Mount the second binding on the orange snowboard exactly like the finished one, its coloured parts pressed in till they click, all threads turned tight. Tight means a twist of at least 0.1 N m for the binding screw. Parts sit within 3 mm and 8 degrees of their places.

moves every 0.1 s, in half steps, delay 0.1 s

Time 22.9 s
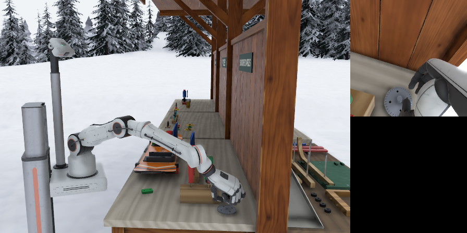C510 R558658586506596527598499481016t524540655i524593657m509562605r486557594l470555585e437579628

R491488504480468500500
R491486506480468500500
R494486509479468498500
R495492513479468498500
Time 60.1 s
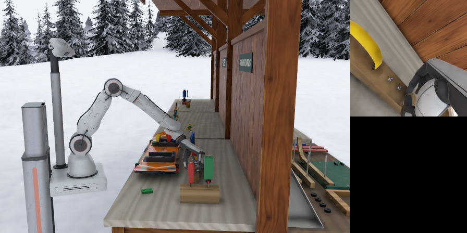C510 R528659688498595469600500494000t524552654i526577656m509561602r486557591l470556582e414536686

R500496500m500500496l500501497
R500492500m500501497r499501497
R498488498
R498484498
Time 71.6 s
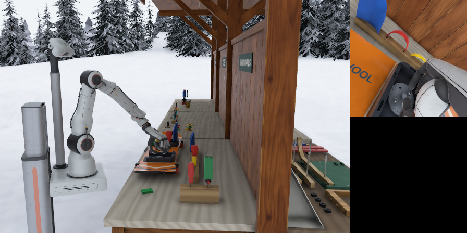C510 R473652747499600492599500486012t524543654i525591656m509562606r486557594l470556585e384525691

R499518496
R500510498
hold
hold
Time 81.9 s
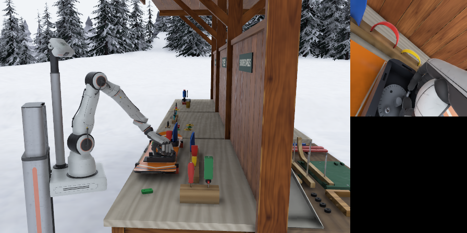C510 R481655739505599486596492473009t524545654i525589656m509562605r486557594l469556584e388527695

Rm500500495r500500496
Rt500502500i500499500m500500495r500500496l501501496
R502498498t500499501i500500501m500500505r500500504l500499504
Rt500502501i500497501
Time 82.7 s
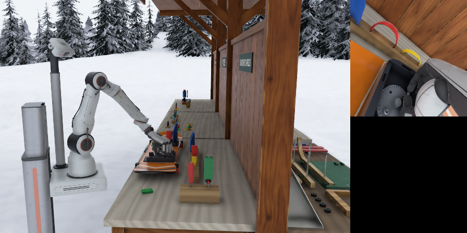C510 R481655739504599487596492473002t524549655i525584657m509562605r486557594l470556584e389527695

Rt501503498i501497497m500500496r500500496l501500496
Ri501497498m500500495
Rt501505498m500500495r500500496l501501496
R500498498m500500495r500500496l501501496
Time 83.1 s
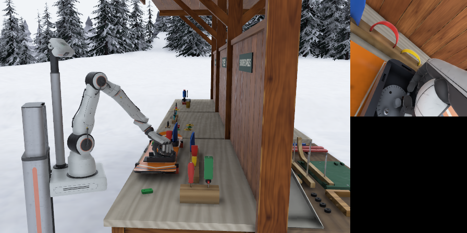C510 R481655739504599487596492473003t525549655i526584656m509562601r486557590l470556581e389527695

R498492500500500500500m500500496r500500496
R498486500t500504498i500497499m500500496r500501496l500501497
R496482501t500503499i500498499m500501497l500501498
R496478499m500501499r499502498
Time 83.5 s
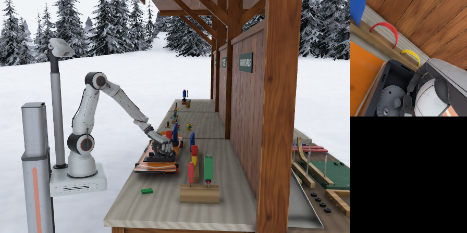C510 R481654739504599487596492473002t524549654i526584656m509562595r486557585l470557577e388527694

R498470498m500500501r499501500l500500501
R498462498
R498460498
R498466498
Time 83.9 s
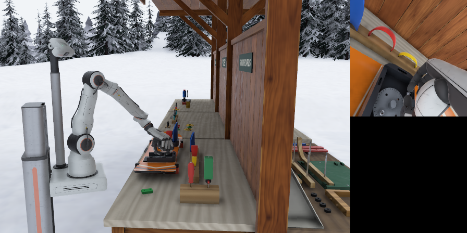C510 R480647739504599487596492473002t524549655i525584656m509562595r486558585l469558577e384525691

R498480500
hold
hold
hold
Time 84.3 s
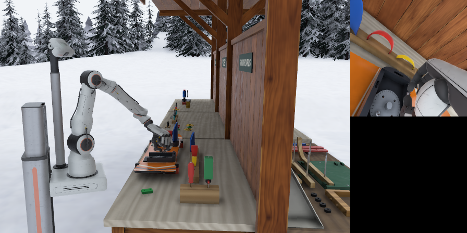C510 R480643739504599487596492473002t524549655i525584656m509562595r486558585l469558577e383525690

R506488491502492500500
R513476485504484497500
R521462475505474497500
R525458470505468497500
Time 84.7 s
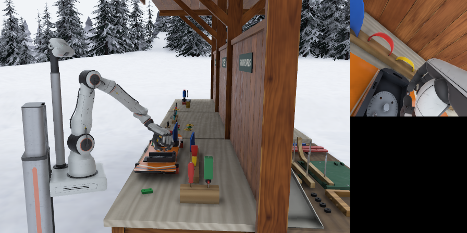C510 R482641738506599488597492479002t524549655i525584656m509562596r486558585l469558577e381524687

R525452462507464496500i500497499
R521456461507466496500l501500500
R516464460507470496500t501504499i501496499m500501499r500501499l501500499
R510472461508474498500m500501498r500501498l501500498
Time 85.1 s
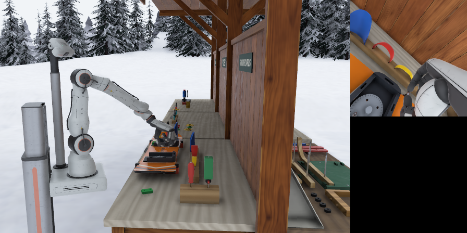C510 R488631730510599495599490507002t524549655i525584657m509562595r486558585l469558577e370523676

R509476463506476499500m500501497r500501497
R504482469504480497500t500504498r500501497l500501498
R501490473504484499500m500500498
R497496474504488499500
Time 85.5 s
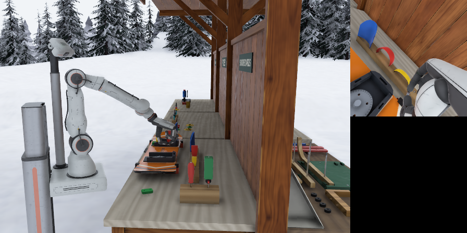C510 R489627724512599500597489522003t525549655i526584657m509563593r486559583l469558575e365523674

R497496474504488499500
R497496474504486499500
R497500476502486500500
R493506477502486500500
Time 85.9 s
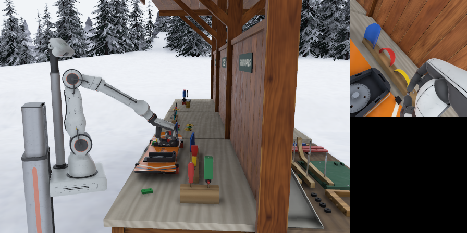C510 R489626719512599504594487531003t524549655i526584657m509563592r486560582l469559574e362523673

R489508478504486501500
R489508478504486501500
R490508480504486499500
R485516479504482499500
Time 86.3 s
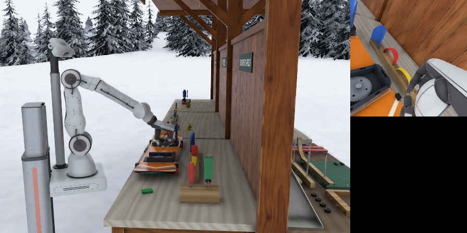C510 R487627714511599508590486541003t524549655i526584657m509563592r486560582l469559574e361523674

R481524475504478501500
R481526475504476501500
R477534476506472501500
R471544477506468501500
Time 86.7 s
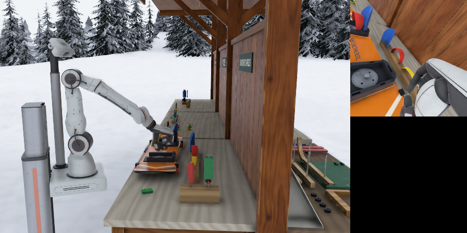C510 R483633709510599513581484556003t524549655i526584657m509563592r486560582l469559574e365523675

R467550478507464503500
R466552483509462502500
R469552486509464504500
R469552488507464505500
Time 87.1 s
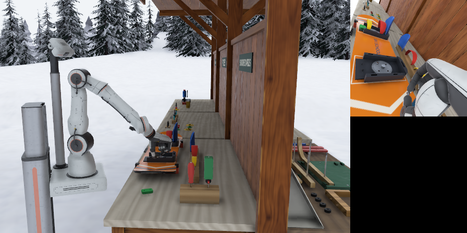C510 R477642706506598520567481572003t524549655i526584657m509563592r486560582l469559574e374523675

R474544491505470503500
R481534496503478504500
R487520499501486504500
hold
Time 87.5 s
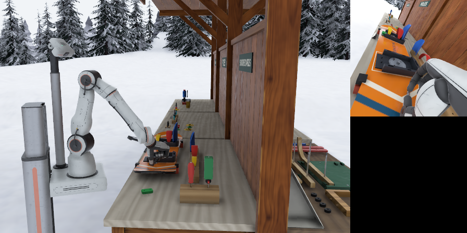C510 R471651705500597525550479584003t524549655i526584657m509563592r486560582l469559574e387525672

R498500498
hold
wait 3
R498500500500498500500
hold
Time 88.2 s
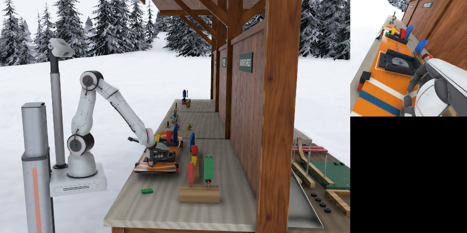C510 R470652704498597525548479585003t524549655i526584657m509563592r486560582l469559574e389525671

hold
R498502500
R498510500
R498518498
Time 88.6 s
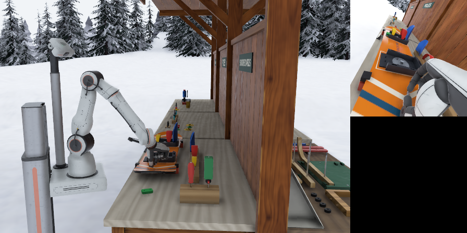C510 R470653705498597525547479586003t524549655i526584657m509563592r486560582l469559574e389525671

R498518498
R498514498
R498508500500500498500
R498508500
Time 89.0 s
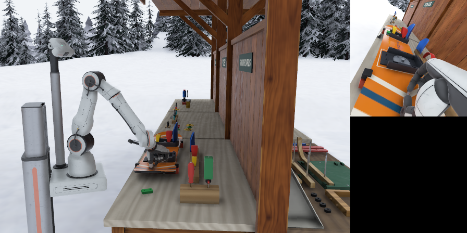C510 R470656704498597524547480586002t525550654i526585657m509563592r486560582l469559574e391526671

hold
hold
R498504500t500502500i500498499
R498502500t499500500i500499500
Rt500499500i500501500
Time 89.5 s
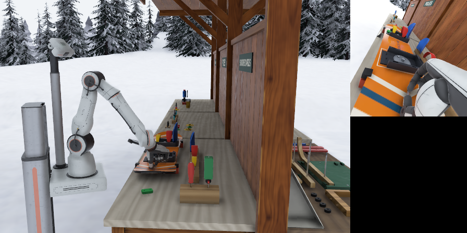C510 R470656704498597523547480586002t525550655i525585657m509563592r486560582l469559574e391526671

Rt500498500i500502500
R500502500t500497500i500503500
Rt500496500i500504500
Rt500494500
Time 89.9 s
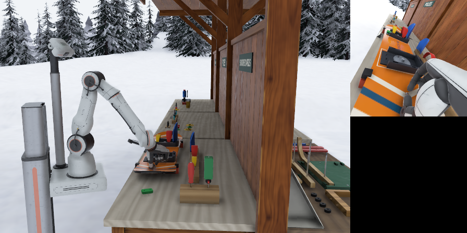C510 R470656704498597524547480586004t525549654i525586657m509563592r486560582l469559574e391526671

R498502498t500493501i500503500m500500501r500500501
Rt500492501m500499507r500500504l500499502
Ri499500499m500500509r500499505l501496505
Rt499493502m500500509r500499506l501497505
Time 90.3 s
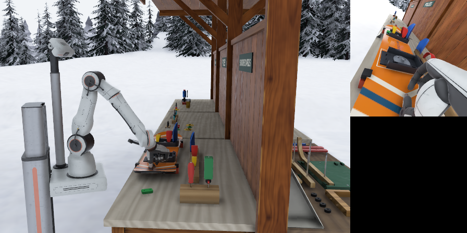C510 R470656705498597524547480586009t525546653i525590657m509562596r486560584l469558576e391526671

Rm500500507r499500505l500499503
Rt499494502r500500503l501500502
Rr500500503l501500502
Rm499500501l501499503
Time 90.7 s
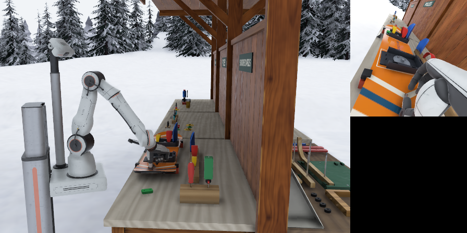C510 R470655705498597524547480586010t525544654i525590657m509562604r486559591l470555582e391525671

Rt498494502r500499502
R497498496t499498502i500499500m500500501r500499502l500500502
R497484495t499499502m500500501l500501502
R497474496502502500500r500499502
R500470498500506500500t500503499
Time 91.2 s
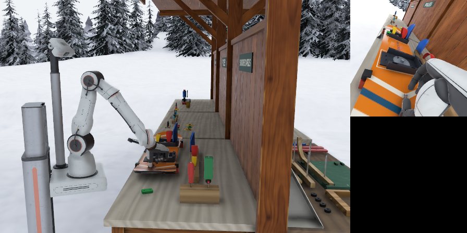C510 R470653704498597524547480586012t524542656i525589657m509561605r486558593l470555584e390525671

R504474499496514499500
R510478500494522499500
R515480501492528500500
R515480503488532500500
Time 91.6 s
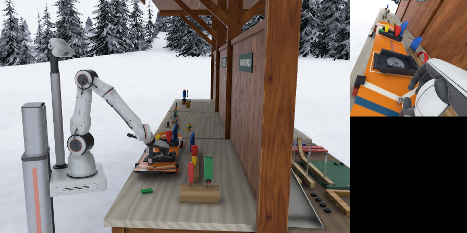C510 R472648704501598521558482580010t524544655i525589657m509561605r486557594l470556584e381523673

R515478503485534499500
R515478503484534499500
R517480503484532499500
R516482501484528499500
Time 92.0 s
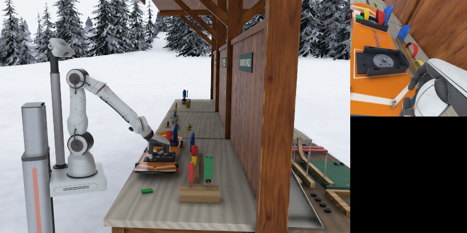C510 R475644704503599510577491564010t524544655i525589657m509561605r486557594l470556584e369523675

R515484501485526499500
R515484503487524497500
R513488503489520498500
R511490502489518498500
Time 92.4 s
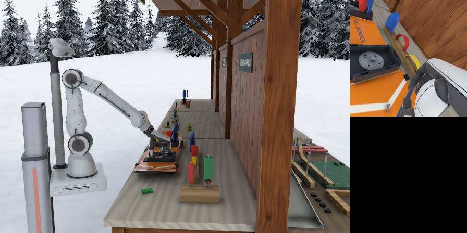C510 R479641704504600498588497547010t524544655i525589657m509561605r486557594l470556584e363523675

R511492502490516500500
R511494502490516500500
R511498502492516500500
R509498502492516500500
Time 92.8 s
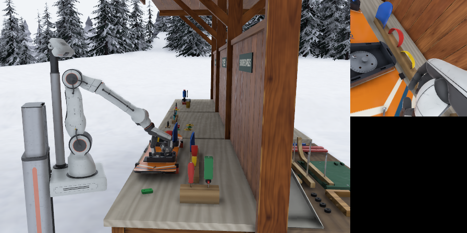C510 R481640704503600491593500536010t524544655i525589657m509561605r486557594l470556584e363523674

R506500501490516500500
R502506500490518500500
R498512500490518500500
R496512501487520499500
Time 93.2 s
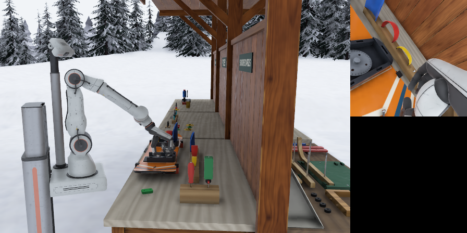C510 R482641704502599485597502525010t524544655i525589657m509561605r486557594l470556584e365523674

R492516500484526499500
R488518500482530500500
R486516501484532499500
R484516501484532499500
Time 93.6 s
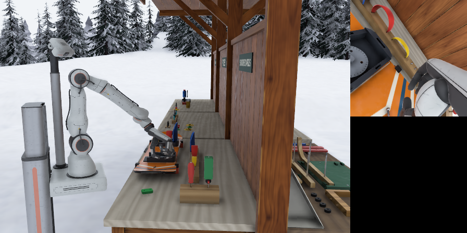C510 R479645703497596472600503501010t524544655i525589657m509561605r486557594l470556584e372523677

R484516499482532500500
R481514498482534502500
R479510498484534501500
R479510498486532501500
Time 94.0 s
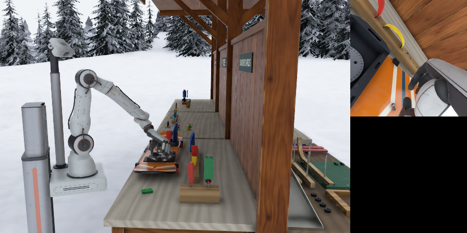C510 R475647703489592463597502476010t524544655i525589657m509561605r486557594l470556584e380524683

R479508496486532503500
R481506496489530504500
R483504497493524504500
R487502499495518503500
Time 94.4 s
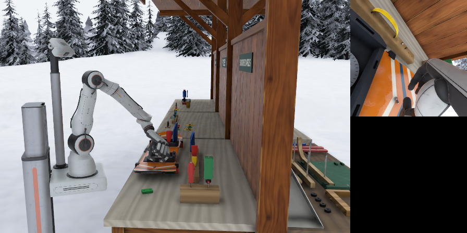C510 R471648703481589459590500457010t524544655i525589657m509561605r486557594l470556584e386525688

hold
hold
R497500496
hold
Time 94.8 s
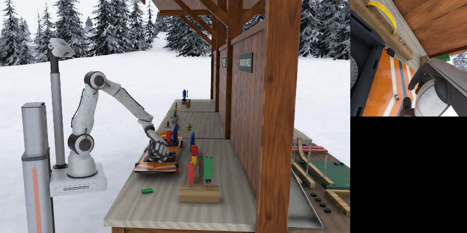C510 R470649703478588459588500452010t524544655i525589657m509561605r486557594l470556584e388526691

R500500500498500500500
R503502504493502504500
R504506509485504507500
R507510515480504512500
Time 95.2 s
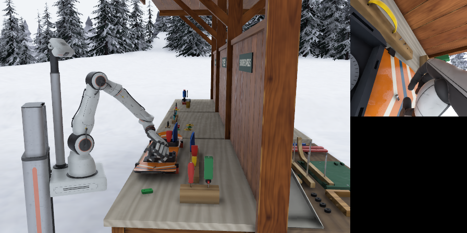C510 R470649703475586456587500451010t524544655i525589657m509561605r486557594l470556584e390527692

R508514521475504515500
R506514521473506516500
R506514519475506515500
R505510515480504512500
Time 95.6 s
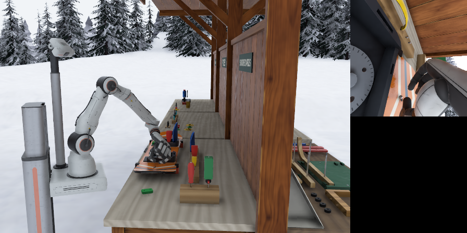C510 R471651707463572441585500447010t524544655i525589657m509561605r486557594l470556584e404536707

R504508509488502509500
hold
R498500498498500500500
hold
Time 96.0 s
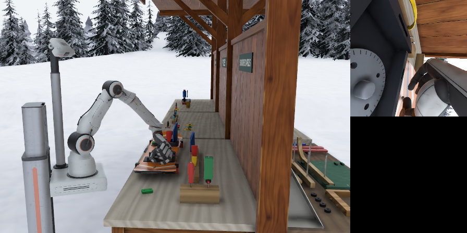C510 R472652709460566437584500446010t524544655i525589657m509561605r486557594l470556584e408540711

hold
hold
R500498498
R499498496
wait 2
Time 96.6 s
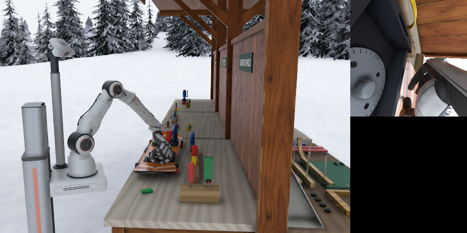C510 R472652708460566437584500446010t524544655i525589657m509561605r486557594l470556584e408540711

R497498496
R494504491
R491510488502500500500
R491512486
R493510487
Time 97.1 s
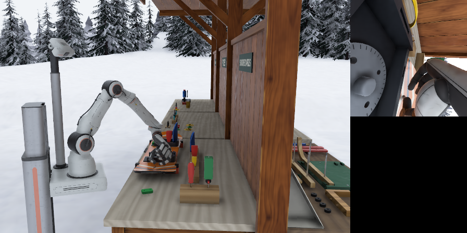C510 R471654707460567437584500446010t524544655i525589657m509561605r486557594l470556584e408540710

R494508489
R494506491
hold
R497500496
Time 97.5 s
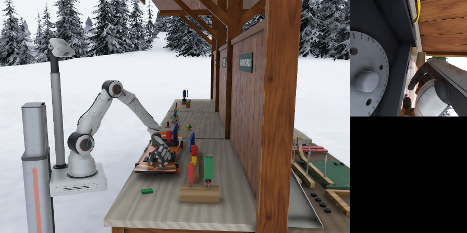C510 R470656705460567437584500446010t524544655i525589657m509561605r486557594l470556584e408539710

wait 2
Rt500502500i500497500
Rt500504500i500495500
Ri501495500
Rt500504500i501494500
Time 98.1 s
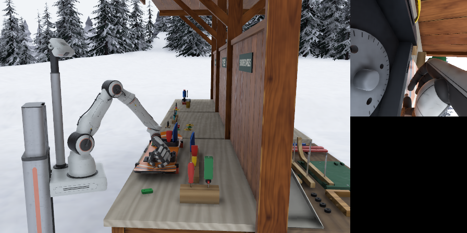C510 R469656705460567437584500446005t524547655i525586657m509561605r486557594l470556584e408539710

Ri501494500
Rt500503500i500494500
Rt500503500i500494500
Rt500504500i500494500
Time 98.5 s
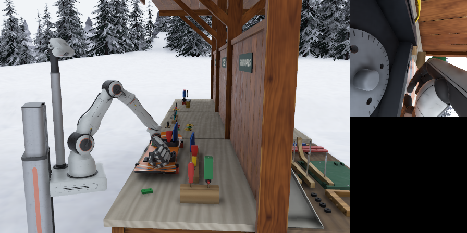C510 R470656705460567437584500446000t524550655i526580657m509561605r486557594l470556584e408539710

Rt500504499i501494499
Rt500504499
Rt500501499i500498498
Rt501502499i501496498m500500497r500501497l501500498
